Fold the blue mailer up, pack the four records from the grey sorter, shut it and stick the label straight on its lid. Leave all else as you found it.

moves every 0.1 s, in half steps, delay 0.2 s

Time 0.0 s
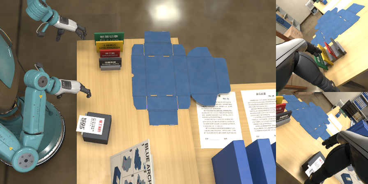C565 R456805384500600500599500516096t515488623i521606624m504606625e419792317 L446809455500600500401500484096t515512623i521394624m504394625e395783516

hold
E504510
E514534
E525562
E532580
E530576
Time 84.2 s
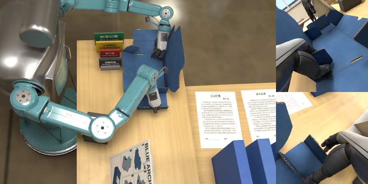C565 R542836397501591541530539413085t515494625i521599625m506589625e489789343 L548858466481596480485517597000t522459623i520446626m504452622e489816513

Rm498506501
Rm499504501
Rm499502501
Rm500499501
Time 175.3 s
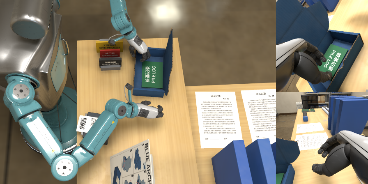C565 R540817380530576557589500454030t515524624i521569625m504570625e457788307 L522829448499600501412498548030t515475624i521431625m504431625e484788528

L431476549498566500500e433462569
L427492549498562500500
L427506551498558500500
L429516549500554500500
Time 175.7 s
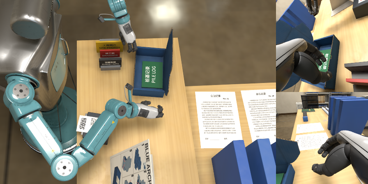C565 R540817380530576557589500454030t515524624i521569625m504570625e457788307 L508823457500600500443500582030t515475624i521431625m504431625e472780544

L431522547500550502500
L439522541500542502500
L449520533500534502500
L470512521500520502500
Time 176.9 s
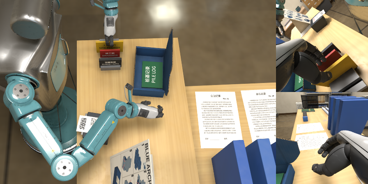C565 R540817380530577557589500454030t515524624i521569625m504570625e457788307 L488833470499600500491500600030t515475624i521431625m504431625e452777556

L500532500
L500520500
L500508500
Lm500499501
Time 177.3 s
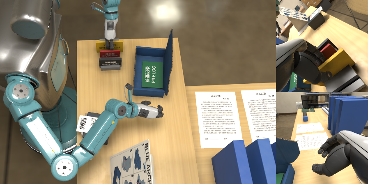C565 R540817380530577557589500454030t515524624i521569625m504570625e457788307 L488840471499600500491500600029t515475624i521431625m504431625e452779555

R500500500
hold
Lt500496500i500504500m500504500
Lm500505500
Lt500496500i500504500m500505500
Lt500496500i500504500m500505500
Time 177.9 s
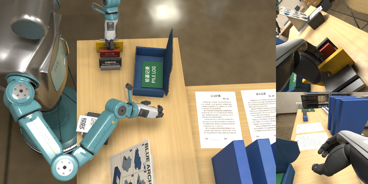C565 R540817380530577557589500454030t515524624i521569625m504570625e457788307 L488840471500600500491500600026t516474624i521432625m504433625e452780555

L500500500i500504500m500505500
Lt499497500i500504500m500505500
Lt499496500i500504500m500505500
Li500504500m500505500
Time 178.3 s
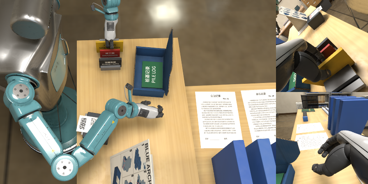C565 R540817380530577557589500454030t515524624i521569625m504570625e457788307 L488840470500600500491500600016t516469624i521437625m504440625e452780555

Lt500496500i500504500m500505500
Lt500496500i500505500m500506500
Lt500501500i500505500m500500499
Lt500501500i500505500
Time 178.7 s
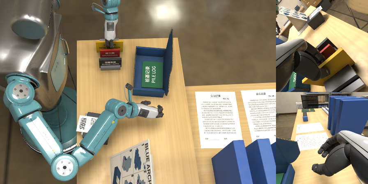C565 R540817380530577557589500454030t515524624i521569625m504570625e457788307 L488840470500600500491500600008t515466624i521442625m504445626e452780555

Li500505500
Lt501492498i500502499m500504499
Lt501485496i499505497m500506499
Lt502481494i499508496m501507498
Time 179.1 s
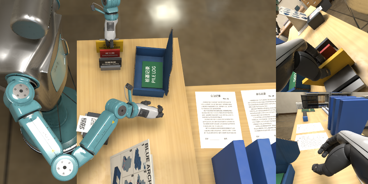C565 R540817380530577557589500454030t515524624i521569625m504570625e457788307 L488840470500600500491500600007t515468625i521446626m504444625e452780555

Li499509496
Lm501507497
hold
Lt501484495
hold
L500496500
L500472500
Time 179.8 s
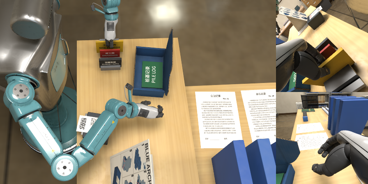C565 R540817380530577557589500454030t515524624i521569625m504570625e457788307 L488840470500600500491500600004t515465624i521446625m505446626e452780555

L500444500
L500424500
L500416500
L504412498500498500500
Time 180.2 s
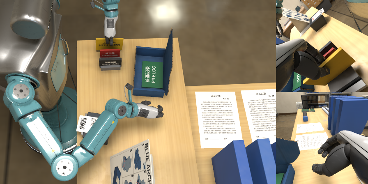C565 R540817380530577557589500454030t515524624i521569625m504570625e457788307 L488832470500600500491500600004t515465625i521446625m505446626e452778555

L514416492500494500500m500508496
L543442473498476500500e540490483
L577470452494456498500
L597492440492446496500
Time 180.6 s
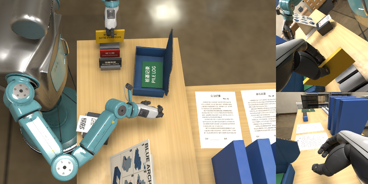C565 R540817380530577557589500454030t515524624i521569625m504570625e457788307 L490815469500600500487500599004t515465625i521446625m504446626e453774555

L601502438490442494500
L595508440490440490500
L585512444488438484500
L567516453484440476500
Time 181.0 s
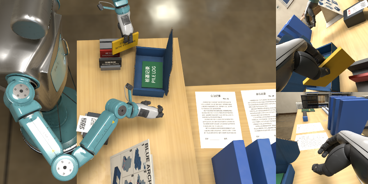C565 R540817380530577557589500454030t515524624i521569625m504570625e457788307 L510813457503600495450506587004t515465625i521446625m504446626e467776548

L551520459481442470500
L539522465481444466500
L535522467481444466500
L535522467481444464500e529574429
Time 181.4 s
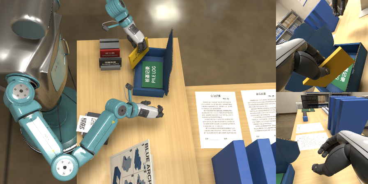C565 R540817380530577557589500454030t515524624i521569625m504570625e457788307 L524817448523597490422525557004t515465625i521446625m504446626e476783539

L533522467483444464500e528574417
L529520469485450468500
L523518474487456472500
L514514484492474482500
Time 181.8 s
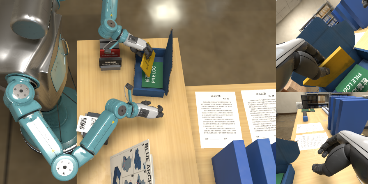C565 R540817380530577557589500454030t515524624i521569625m504570625e457788307 L533821441549587493415549520004t515465625i521446625m504446626e482797525

hold
L500502500500498498500
L498500500
hold
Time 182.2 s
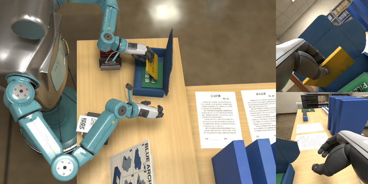C565 R540817380530577557589500454030t515524624i521569625m504570625e457788307 L536823439558581497419558504004t515465625i521446625m504446626e484806515

hold
hold
L506526500500500496500
L514554500500500492500
L516568500500500490500e484524500
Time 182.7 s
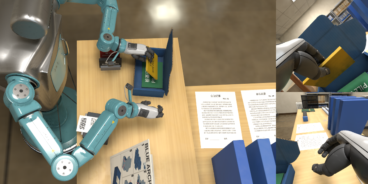C565 R540817380530577557589500454030t515524624i521569625m504570625e457788307 L535823439559581497419559504004t515465625i521446625m504446626e484806514

L516566498500502490500t500485495m500509496e486522498
L516564498500502490500e486522496
L514558500500500492500e488522494
L508534500498500494500e492512496
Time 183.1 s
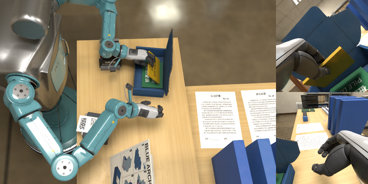C565 R540817380530577557589500454030t515524624i521569625m504570625e457788307 L539835439563577497423564504004t515465625i521446625m504446625e481811514

L502512500
hold
hold
hold
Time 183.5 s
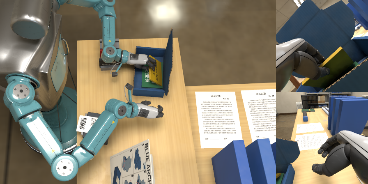C565 R540817380530577557589500454030t515524624i521569625m504570625e457788307 L541842438567574496426567504004t515465625i521446625m503447626e479813513

L506500500500500506500t500492498i500504499m501504498
L512498500500500510500t499500500i500501500m500501500
L514498500500500512500t500501500i500499500m500499500
L512498500502500514500t500501500i500498500m500498500
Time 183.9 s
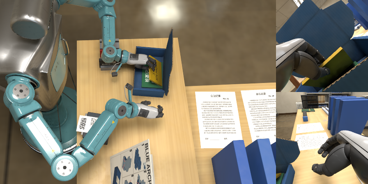C565 R540817380530577557589500454030t515524624i521569625m504570625e457788307 L541843438566575496425566504004t515465625i521446625m503447626e479813513

L508502500502500524500t500501500i500497500m500497500
L504508498503500534500t500502500i500497500m500497500
L498512500503500544500t501507499i500491500m500489500
L494514500503500550500t501512499i500488500m500487500e522472494
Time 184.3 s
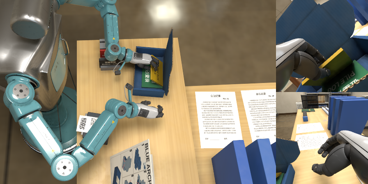C565 R540817380530577557589500454030t515524624i521569625m504570625e457788307 L543843439556583498418556504009t515468625i521444625m503445626e481811513

L492520500503500550500t501512498e522474492
L492524500503500548500t500509499e518480488
L490524500503500548500t500505499m501498500
L488522500503500544500t500501500
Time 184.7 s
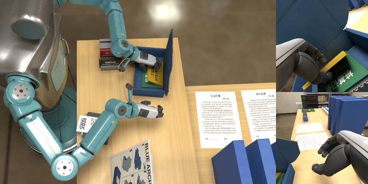C565 R540817380530577557589500454030t515524624i521569625m504570625e457788307 L541847439526597499404526505031t515478624i521433625m503432626e485806512

L486516500501500536500t500498500i500501500m501502500
L486504502500500524500t500490500i500505499m500503499
L488472500t501484498i500508498m500505498
L494444500500500498500t500497501i500498500m500499500
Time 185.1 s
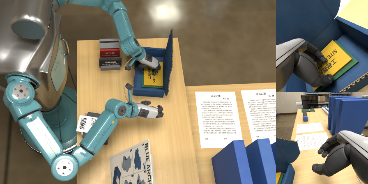C565 R540817380530577557589500454030t515524624i521569625m504570625e457788307 L538852439496600500400496505037t516483624i521431625m504431626e488804508

L500428500500500492500t500501500i500498500m500499500
L500432502500500492500t499504501i500495501m500497501e512470506
L500456500500500494500e510478504
hold
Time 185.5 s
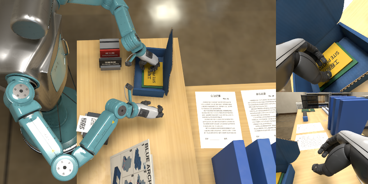C565 R540817380530577557589500454030t515524624i521569625m504570625e457788307 L536842439494600500400494505027t516475624i521433625m504432625e489801509

hold
L500500500i500499500
hold
L486492506500512500500
